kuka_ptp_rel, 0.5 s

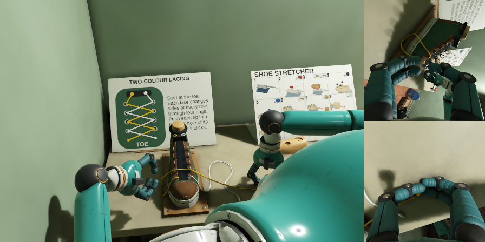R joints 50 61 -46 112 68 -91 -163, 413 -257 0, 1 -1 -100, -79 -61 -1, 0, tips 0 -7 129, 12 4 130, -12 5 131. L joints 35 20 -3 105 64 -77 148, 524 72 108, 37 -78 -50, 28 -42 86, 13, tips 0 16 129, 12 -15 130, -12 -14 131. Torso joints 471. Base. Camera -125 320 613, 79 -42 -44, -49 -87 -5

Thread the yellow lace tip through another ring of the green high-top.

R: PTP_REL {A1 0.07, A2 0.05, A3 0.06, A4 0.07, A5 0.11, A6 -0.10, A7 0.04}
R: GRIP(30.1)
R: SET_thumb({thumb_x 0.0, thumb_y -15.9, thumb_z 0.2})
R: SET_index({index_x 0.0, index_y 18.8, index_z 1.1})
R: SET_middle({middle_x 0.0, middle_y 17.7, middle_z 0.0})
L: GRIP(13.0)
